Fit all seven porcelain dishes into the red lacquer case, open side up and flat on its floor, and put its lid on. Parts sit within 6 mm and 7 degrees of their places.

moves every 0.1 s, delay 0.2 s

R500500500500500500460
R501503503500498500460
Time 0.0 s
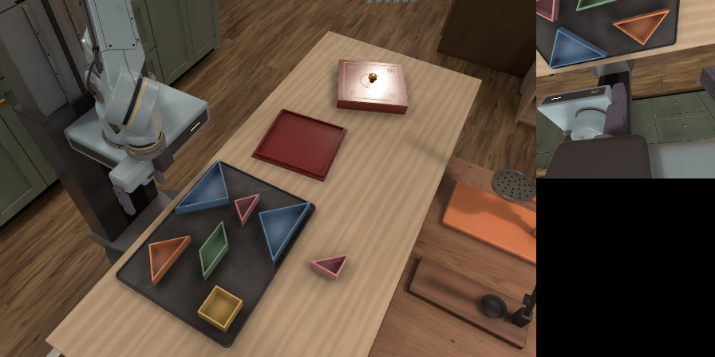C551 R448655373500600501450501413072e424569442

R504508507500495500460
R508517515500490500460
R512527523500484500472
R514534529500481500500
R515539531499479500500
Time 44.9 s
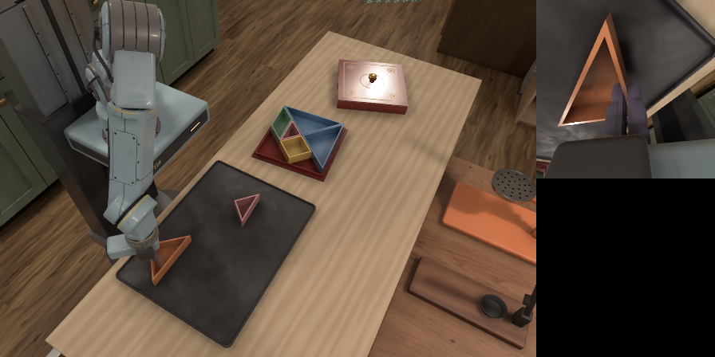C551 R435715365500600501403501475003e445594405

R514469518500495500500
R524476531500491500500
R531488540500488500500
R535496543500486500500
R536499545500486500500
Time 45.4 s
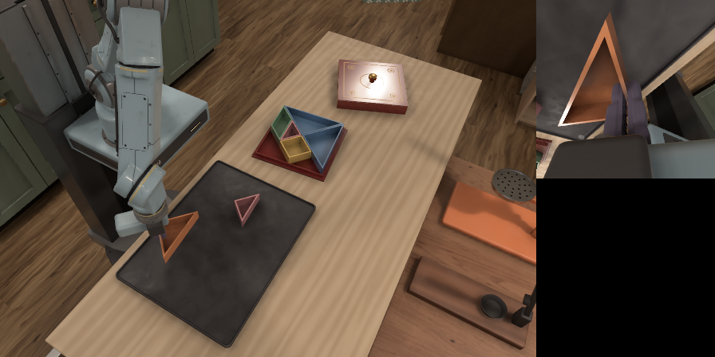C551 R443704374500600500406500466003e446586418

R535500544500486500500
R535500543500486500500
R535500545500486500500e513496531
R536500545501487500500e513498532
R535499544500487500500e510499531
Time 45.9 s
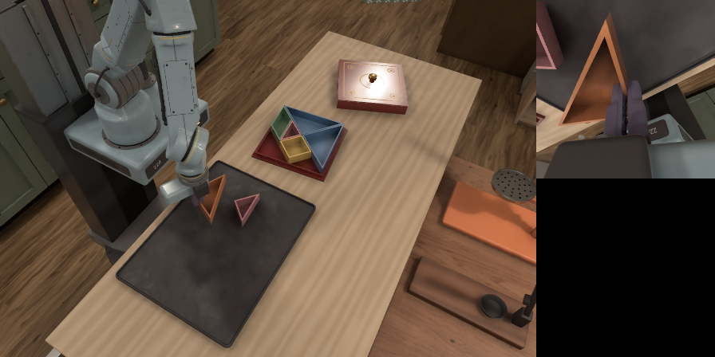C551 R464703401500600500420500440003e453581438

R535499545500486499500e509499531
R535500545500486499500e510501531
R534501543500487500500
R535500545500486500500
R535500544500486500500
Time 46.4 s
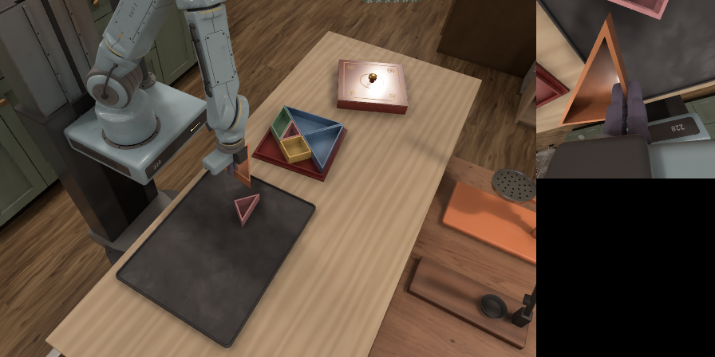C551 R483703425500600500438499422003e459581456

R533502543501487500500
R530504539501489500500
R522504528500492500500
R513504516500495500500
R506503506
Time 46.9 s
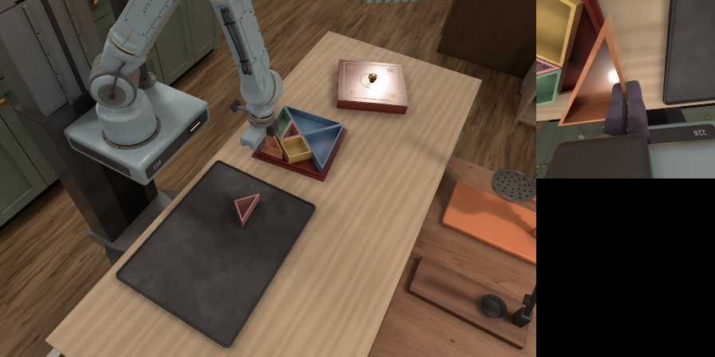C551 R500705445499600499457499410003e465584470

hold
hold
R499499500
hold
hold
R500505501501499499500
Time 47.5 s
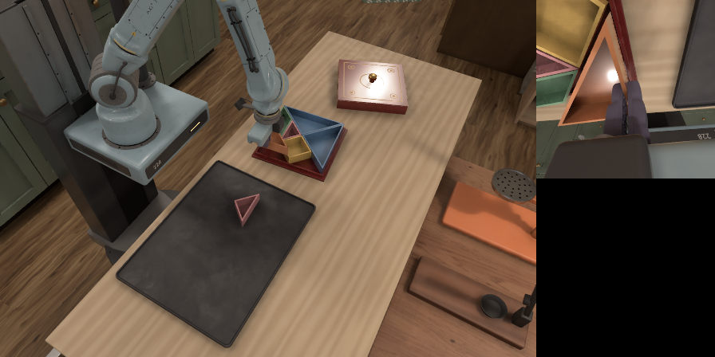C551 R501705447499600500458499409003e465585471

R501510501
R501513501
R502512502
R502511501
R503510501
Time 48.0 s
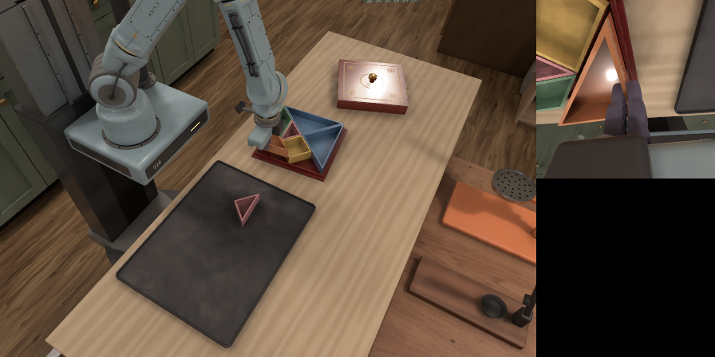C551 R501710448500600500459500409003e469588469

R501509501
R500508500
R499506499
R499504500
R500502500
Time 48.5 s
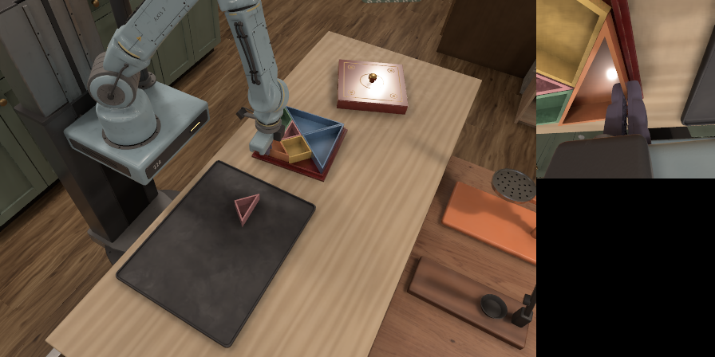C551 R502714448500600500459500409003e472590467

R500501500
hold
hold
R500501500500500499511
hold
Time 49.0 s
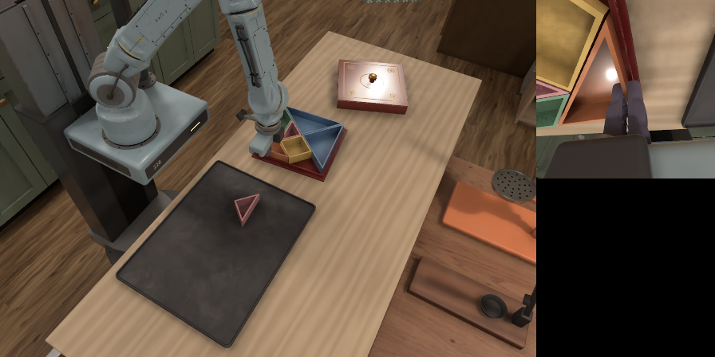C551 R502716448500600501459500409003e473591467

R500500500500500500500
R500500500
hold
hold
hold
R501485501
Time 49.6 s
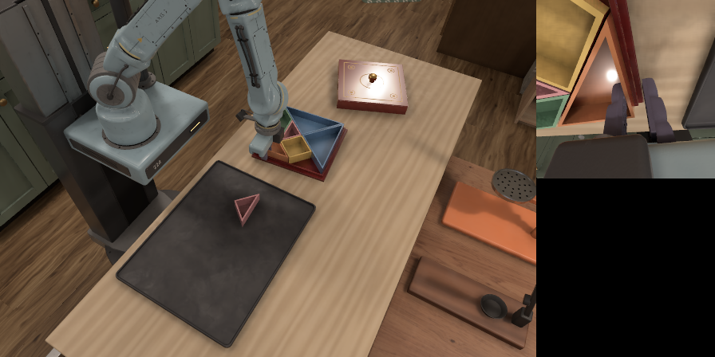C551 R502716448500600501459501409017e473591466

R501472499500497500500
R496473486500485500500
R492482468500472500500e485488476
R490490459500465501500
R490495459500463501500
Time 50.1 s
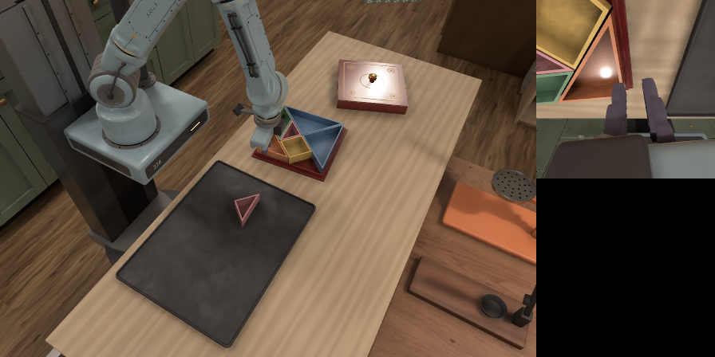C551 R501706441500600501480501402017e465585463

R490499459500463500500
R489500459500464500500
R489500459499464500500
R490501459499464500500
R490503460500464500500
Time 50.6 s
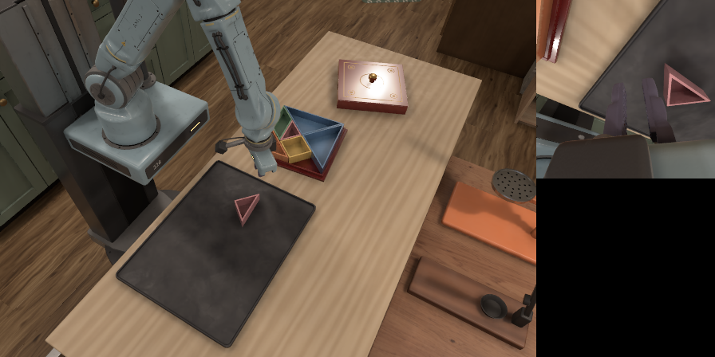C551 R495704421499600501542501409017e461584446

R490505460500465500500
R492509467499471500500
R494510475499478500500
R497507488500488500500
R499502496
